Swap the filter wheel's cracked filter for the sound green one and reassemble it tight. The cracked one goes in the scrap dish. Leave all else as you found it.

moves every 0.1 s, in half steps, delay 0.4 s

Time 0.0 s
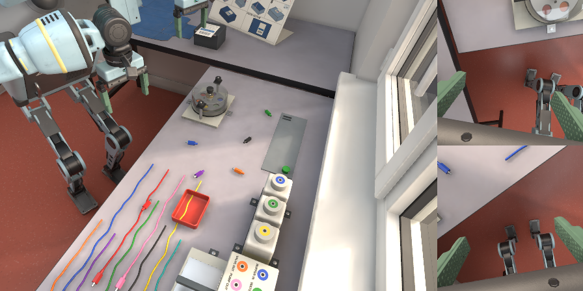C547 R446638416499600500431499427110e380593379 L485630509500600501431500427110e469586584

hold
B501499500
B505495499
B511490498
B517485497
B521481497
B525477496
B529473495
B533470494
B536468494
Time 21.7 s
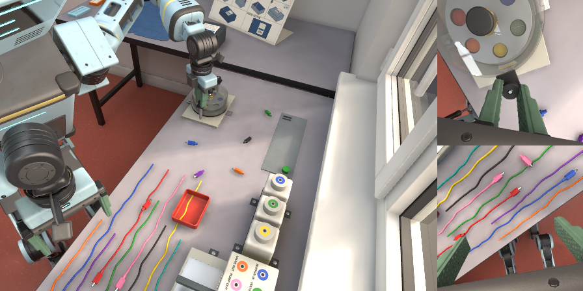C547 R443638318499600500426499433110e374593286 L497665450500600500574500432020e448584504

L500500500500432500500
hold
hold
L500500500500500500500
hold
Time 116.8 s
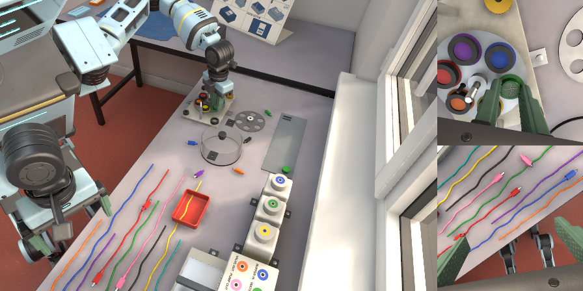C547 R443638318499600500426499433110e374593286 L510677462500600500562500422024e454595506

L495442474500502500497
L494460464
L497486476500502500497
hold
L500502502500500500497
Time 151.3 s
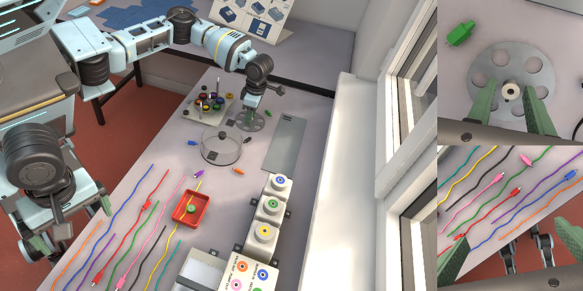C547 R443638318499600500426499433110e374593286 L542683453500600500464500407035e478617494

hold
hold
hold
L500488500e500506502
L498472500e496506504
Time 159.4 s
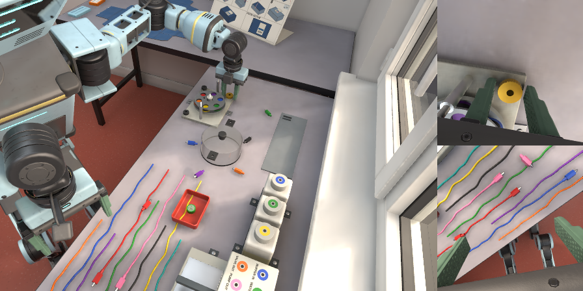C547 R443638318499600500426499433110e374593286 L524681483500600500591500459037e453614511

hold
L500490500500498500500
L500476500500494500500
L500458500500478500500
L498444498500462500500e494496502
L483436489500450502500e488496505
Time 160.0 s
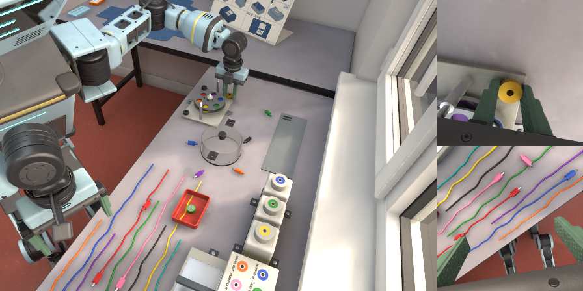C547 R443638318499600500426499433110e374593286 L524680483500600500592500460028e453613511

L469436478500442502500e480492507
L450452465500440500500e470490510
L437472453500438500500e465490512
L435488453500440500500e466490510
L444498459500446500500e472492508
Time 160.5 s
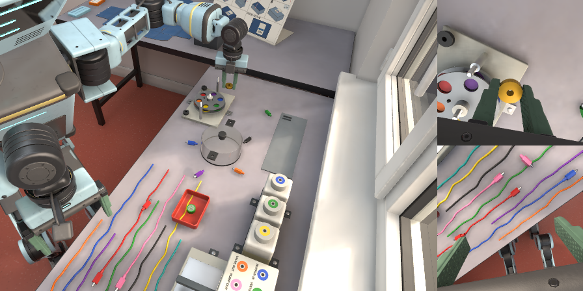C547 R443638318499600500426499433110e374593286 L520665481500600500600500496028e450612512

L463510474498462502500e482498505
L481516487498476502500
L494516494
L500510498
hold
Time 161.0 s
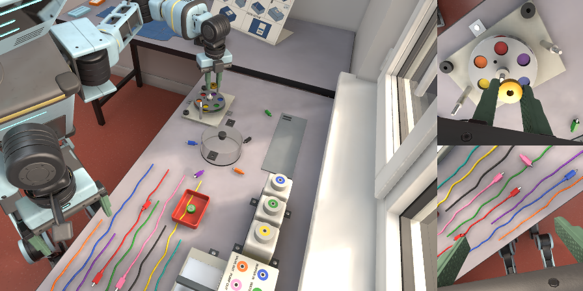C547 R443638318499600500426499433110e374593286 L505662470500600500590500545028e442610514

hold
hold
L500506502500494500500
L500512502500488500500
L500516502500486500500
L500516502500486500500
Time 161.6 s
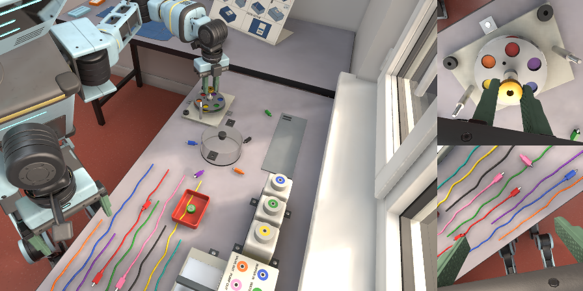C547 R443638318499600500426499433110e374593286 L505665469500600500587500549028e442610514

L500514500
L500512500
L500510500
L500506500
L500502500
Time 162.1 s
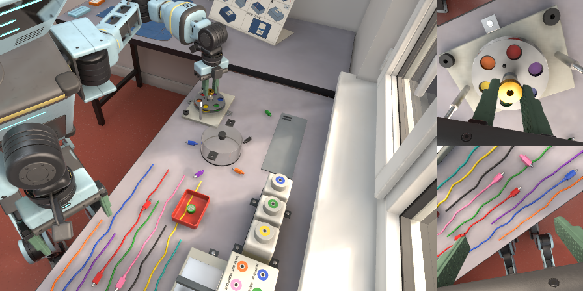C547 R443638318499600500426499433110e374593286 L505668470500600500582501558028e442609514

hold
hold
L500502500500548500500e498508502
L500504500500598500500
L500504500500618500500e498508502
L500504500500620498500e496510502
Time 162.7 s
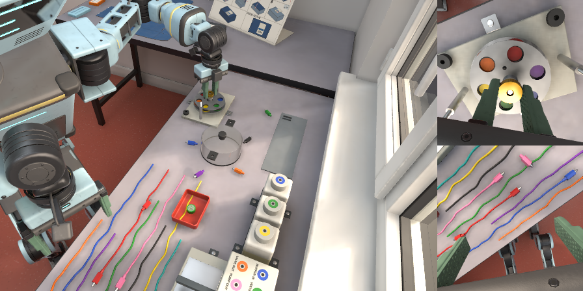C547 R443638318499600500426500433110e374593286 L504670470500600500582500558028e442609514

L500504500500618498500e496508502
L500504500500618500500e502508500
L500504500500620500500
L500504500500620500500e502510500
L500502500500620500500
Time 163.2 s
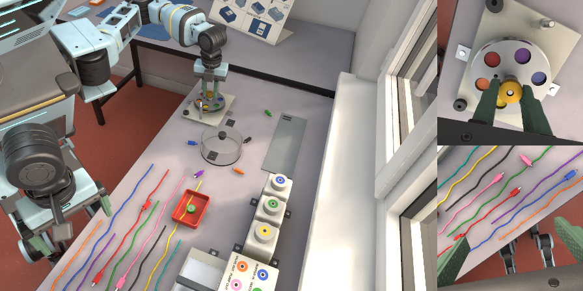C547 R443638318499600500426500433110e374593286 L504670470500600500592500461028e442611514

L502502500500618500500e502506500
L502502500500620500500
L502502500500620498500e500508500
L502502500500618498500
L500502500500618500500e500506500
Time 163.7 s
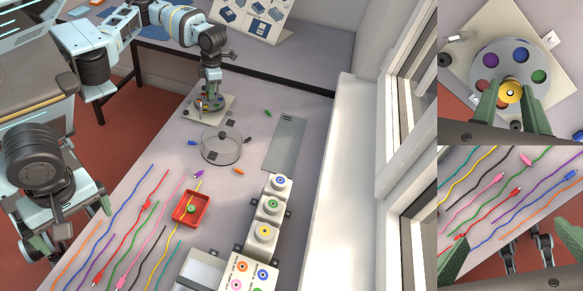C547 R443638318499600500426500433110e374593286 L504670470500600500505500400028e442613514

L500502500500618500500
L500502500500620500500e502510500
L500502500500618500500
L500502500500618500500e500506500
L500502500500618500500
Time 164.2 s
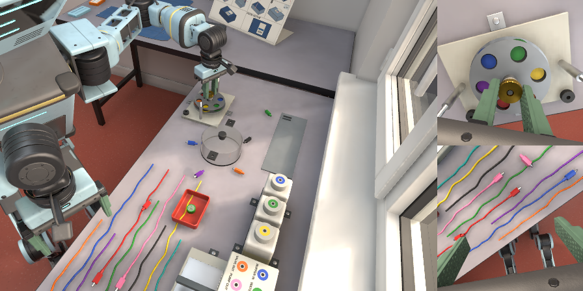C547 R443639318499600500426499433110e374593286 L504670470500600500412500452028e442614515

L500502500500618500500e500506500
L500502500500618500500
L500502500500618500500e502508500
L500502500500618500500
L500502500500618500500e500504500
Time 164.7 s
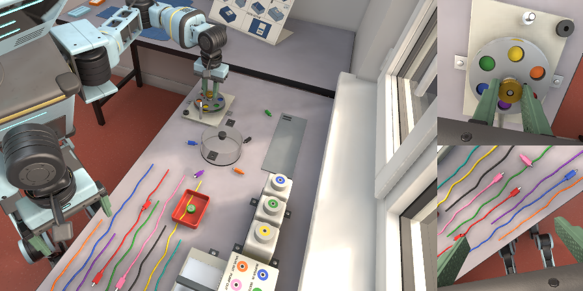C547 R443638318499600500426500433110e374593286 L504670470500600500419500558028e442616515

L500504500500618500500
L500502500500610500500e500504500
L500502500500568500500
hold
L500502500500504500500
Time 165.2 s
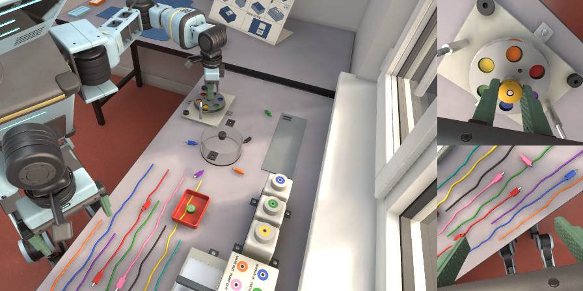C547 R443639318499600500426499433110e374593286 L504670470500600500516500599028e442616515

hold
hold
L500502500500452500510
L500502500500404500500e496500502
L500502500500386500500
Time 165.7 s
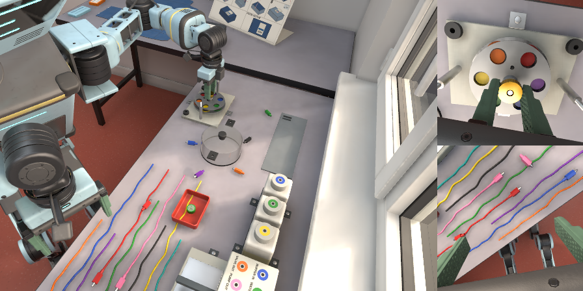C547 R443638318499600500426500433110e374593286 L504670470500600500545500589028e442617515

L500500500500386500500e500500500
L500500500500388500500
L500500500500388500500e500498500
L500500500500388500500
L502500500500388500500e500498500
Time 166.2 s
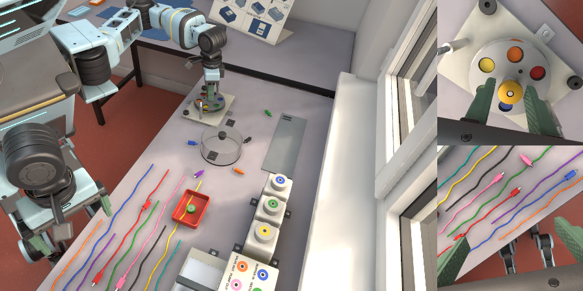C547 R443639318499600500426499433110e374593286 L504671470500600500470500595038e442616515

L500500500500388500500
L500498500500388500500e500498500
L500498500500386500500
L500500500500388500500e500498500
L500500500500388500500
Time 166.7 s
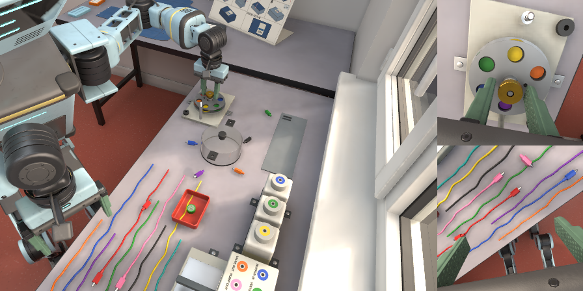C547 R443639318499600500426499433110e374593286 L505671470500600500402500520038e442615515

L500500500500388500500e500498500
L498500500500388500500
L500500500498388500500e498496500
L500500500498386500500e498496500
L500500500500386500500e500498500
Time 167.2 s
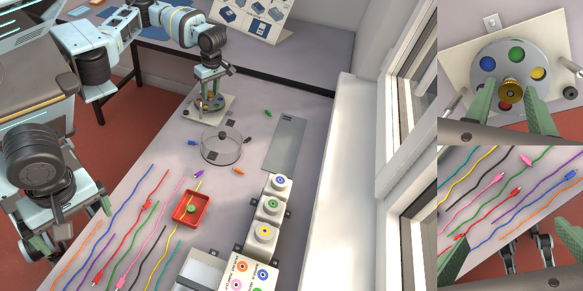C547 R443638318499600500426499433110e374593286 L505670470500600500435500424038e442614515

L500500500500388502500
L500500500500388500500e500496500
L500500500500388500500
L500500500500388500500e500498500
L500500500500388500500
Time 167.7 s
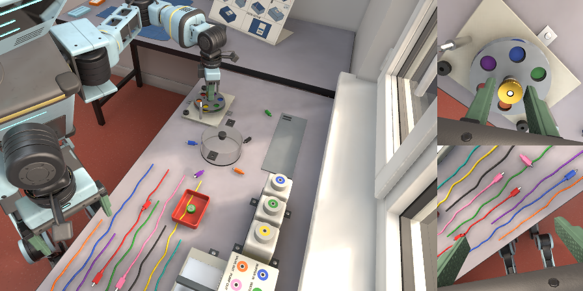C547 R443638318499600500426499433110e374593286 L504670470500600500535500406038e442612514

L500500500500384500500e500498500
L500498500500382500500
L500500500500382500500e498494500
L500500500500394500462
L500500500500470500500
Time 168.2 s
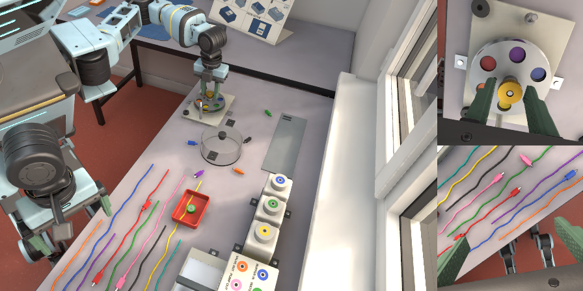C547 R443638318499600500426499433110e374593286 L504670470500600500599500486038e442611514

L500500500500562500500e498506502
L500500500500608500500
L500500500500618500500e498510502
L500500500500618500500
L500500500500616500500e498508502
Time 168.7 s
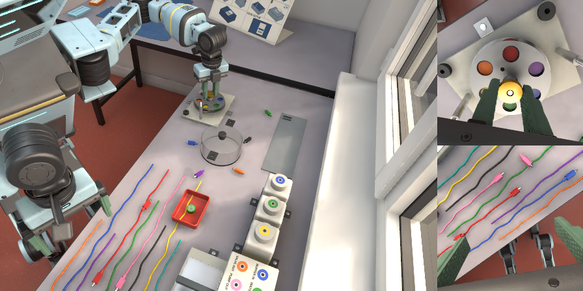C547 R443638317499600500426500433110e374593286 L504670470500600500596500529028e442610514

L500500500500612500500
L500500500500614500500e498508502
L500500500500612500500
L500500500500612500500e500506500
L500500500500612500500
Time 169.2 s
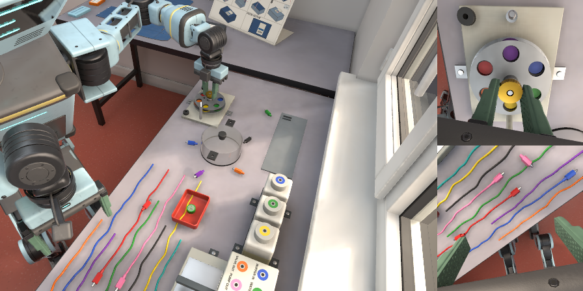C547 R443638318499600500426500433110e374593286 L504670470500600500570500428028e442612514

L500500500500614500500e502510500
L500500500500612500500
L500500500500612500500e500506500
L500500500500612500500
L500500500500614500500e500506500
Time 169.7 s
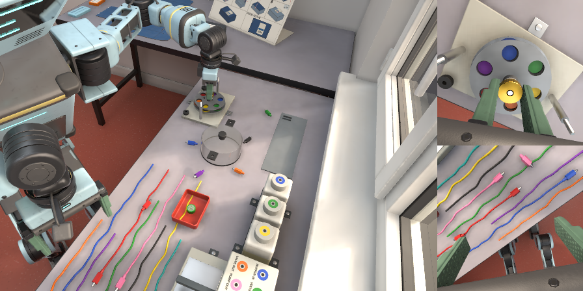C547 R443638318499600500426500433110e374593286 L504670470500600500471500404028e442614515

L500500500500614500500
L500500500500612500500e502508500
L500500500500612500500
L500500500500614500500e500506500
L500500500500614500500
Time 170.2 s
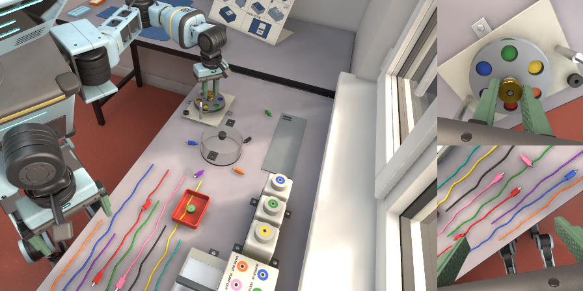C547 R443638318499600500426499433110e374593286 L504670470500600500402500479028e442615515

L500500500500614500500e500504500
L500500500500612500500
L500500500500612500500e502508500
L500500500500614500500
L500500500500614500500e500502500
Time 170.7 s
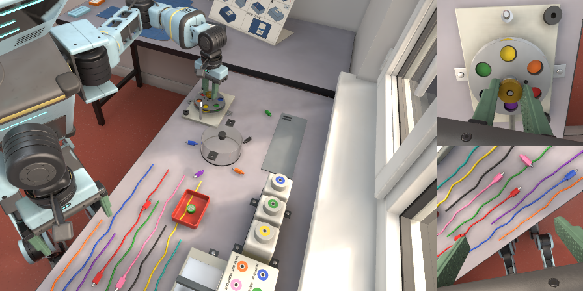C547 R443638318499600500426499433110e374593286 L504670470500600500434500575028e442616515

L500500500500608500500e500504500
L500500500500574500500
L500500500500530500500
hold
hold
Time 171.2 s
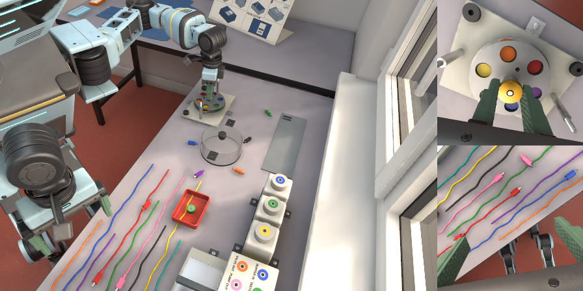C547 R443639318499600500426499433110e374593286 L504671470500600500533500594028e442617515

L500500500500452500510e500500500
L500500500500404500500
L500500500500390500500e500500500
L500500500500388500500
L500500500500386500500e500502500
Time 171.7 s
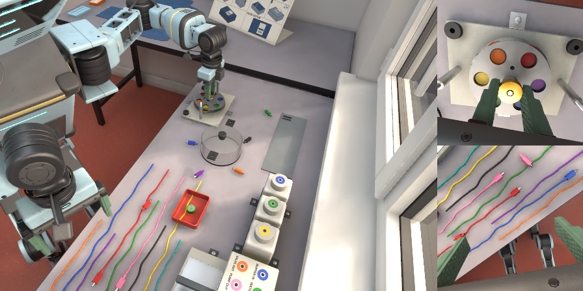C547 R443638318499600500426499433110e374593286 L504671470500600500532500595029e442617515

L500500500500388500500
L500500500500388500500e500498500
L500500500500388500500
L500500500500388500500e500496500
L500500500500386500500
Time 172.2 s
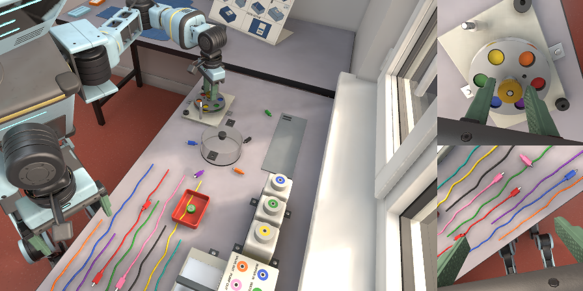C547 R443638318499600500426499433110e374593286 L504671470500600500433500574038e442616515

L500500500500386500500e500498500
L500500500500388502500
L500500500500388502500e502500500
L500500500500386500500
L500500500500386500500e498496500
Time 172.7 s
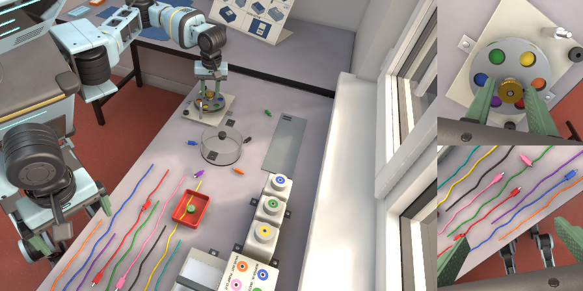C547 R443639318499600500426499433110e374593286 L504670470500600500403500478038e442615515

L498500500500388500500
L500500500500388500500e500498500
L500500500500388500500
L500500500500386500500e500496500
L500500500500388500500
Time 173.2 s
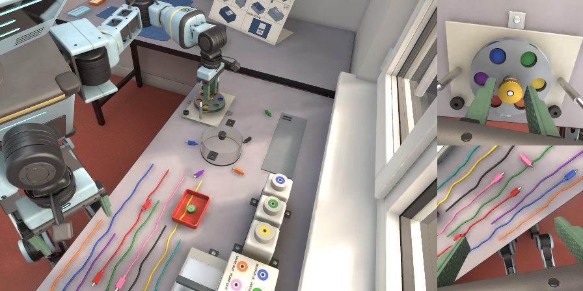C547 R443639318499600500426499433110e374593286 L504671470500600500472500404038e442613514

L500500500500388500500e500498500
L500500500500388500500
L500500500500388500500e500498500
L500500500500384500500
L500500500500382498500e498496500
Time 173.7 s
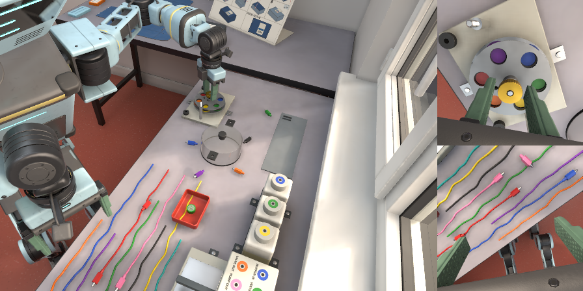C547 R443638318499600500426499433110e374593286 L504670470500600500570500429038e442612514

L500500500500382498500
L500500500500394500462e498496500
L500500500500472500500
L500500500500564500500e500504500
L500500500500608500500
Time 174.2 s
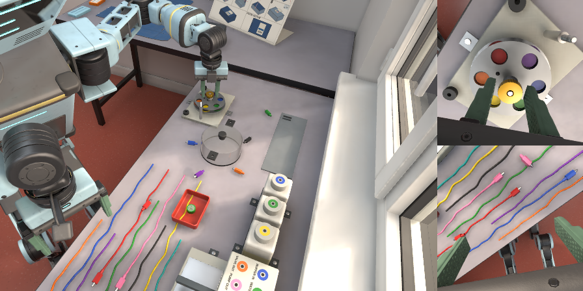C547 R443638318499600500426499433110e374593286 L504671470500600500595500530038e442610514

L500500500500618500500e498506502
L500500500500616500500e498510502
L500500500500614500500
L500500500500612500500e502510500
L500500500500612500500
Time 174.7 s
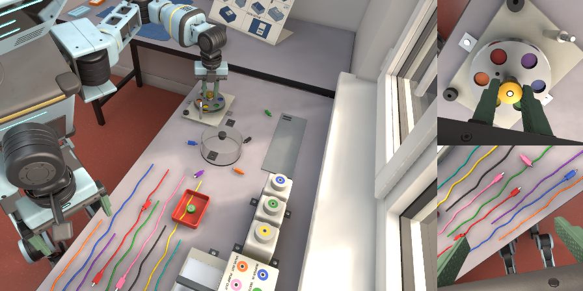C547 R443638318499600500426500433110e374593286 L504671470500600500599500484028e442611514

L500500500500614500500e502508500
L500500500500612500500
L500500500500612500500e500506500
L500500500500612500500
L500500500500612500500e502508500
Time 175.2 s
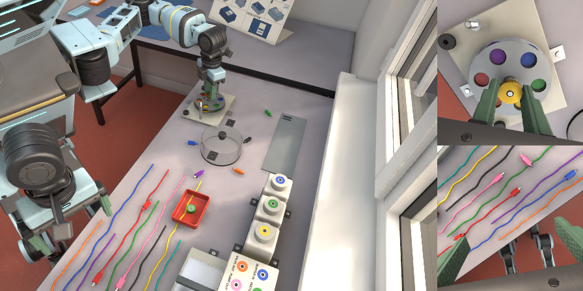C547 R443638318499600500426500433110e374593286 L504671470500600500534500406028e442613515

L500500500500614500500
L500500500500614500500e498506502
L500500500500612500500
L500500502500612500500e500506500
L500500502500612500500
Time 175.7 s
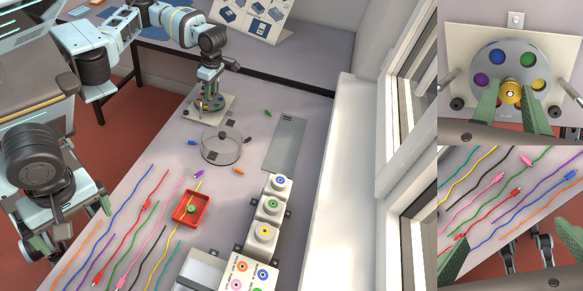C547 R443638318499600500426500433110e374593286 L504671470500600500434500425028e442614515

L500500502500612500500e500506500
L500500502500614500500
L500500502500612500500e500504500
L500500502500612500500
L500500500500612500500e500504500
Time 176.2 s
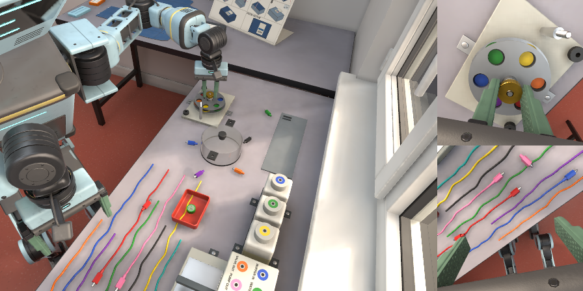C547 R443639317499600500426500433110e374593286 L504671470500600500402500521028e442615515

L500500500500614500500
L500500500500612500500e498508502
L500500500500612500500
L500500500500610500500e500504500
L500500500500576500500
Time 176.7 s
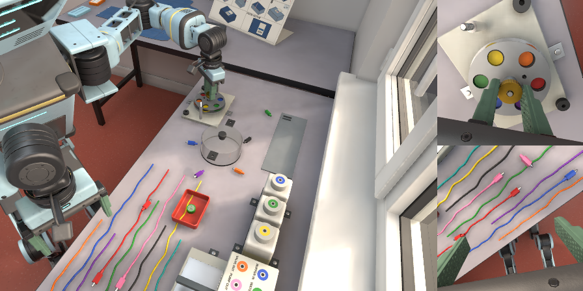C547 R443639318499600500426499433110e374593286 L504671470500600500471500596028e442616515

L500500500500530500500
hold
hold
L500500500500452500510
L500500500500404500500e500498500
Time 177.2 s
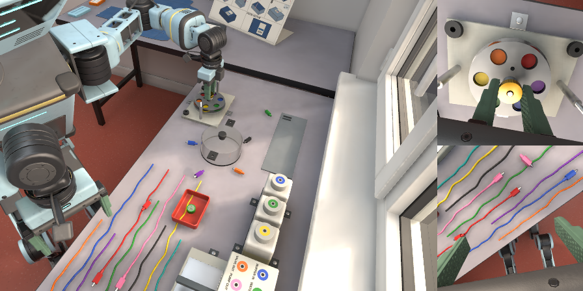C547 R443638318499600500426499433110e374593286 L504671470500600500545500589028e442617515

L500500500500388500500
L502500500500388500500e498504502
L500500500500386500500
L500500500500388500500e500498500
L500500500500388500500
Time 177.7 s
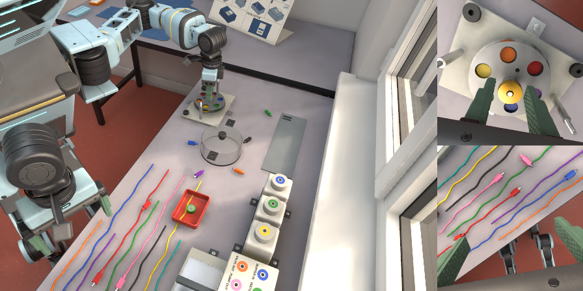C547 R443639318499600500426499433110e374593286 L504671470500600500491500600038e442616515

L500500500500386500500e500500500
L500500500500388500500
L500500500500388500500e500496500
L500500500500388500500
L500500500500388500500e500498500
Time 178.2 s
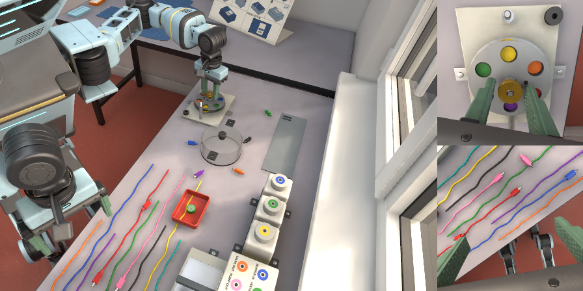C547 R443638318499600500426499433110e374593286 L504671470500600500408500540038e442616515

L500500500500386500500
L500500500500386500500e500498500
L500500500500388500500
L500500500500388500500e500498500
L500500500500388500500
